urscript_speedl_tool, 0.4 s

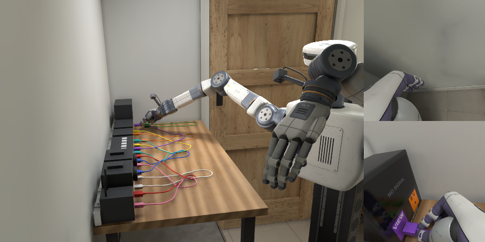R -244 512 1665, -75 66 -9, -14 -2 99, 0, tips 13 38 124, 16 52 126, 6 45 63, -10 43 56, -22 42 51. L 202 272 548, 0 100 0, 77 0 64, 96, tips 15 12 123, 21 -106 124, 4 -106 125, -13 -107 122, -28 -104 102. Base. Camera 551, -1 29 96, 100 2 0

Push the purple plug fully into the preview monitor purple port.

speedl(in_tool([0.008, -0.009, 0.012, 0.00, 0.00, 0.00]), a=5) # right
rq_move(255) # right
set_thumb([0.000, 0.000, 0.000]) # right
set_index([0.000, 0.000, 0.000]) # right
set_middle([0.000, 0.000, 0.000]) # right
set_ring([0.000, 0.000, 0.000]) # right
set_little([0.000, 0.000, 0.000]) # right
speedl(in_tool([0.000, 0.000, 0.000, 0.00, 0.00, 0.00]), a=5) # left
rq_move(0) # left
set_thumb([0.000, 0.000, 0.000]) # left
set_index([0.000, 0.000, 0.000]) # left
set_middle([0.000, 0.000, 0.000]) # left
set_ring([0.000, 0.000, 0.000]) # left
set_little([0.000, 0.000, 0.000]) # left
set_base([0.000, 0.000, 0.000])
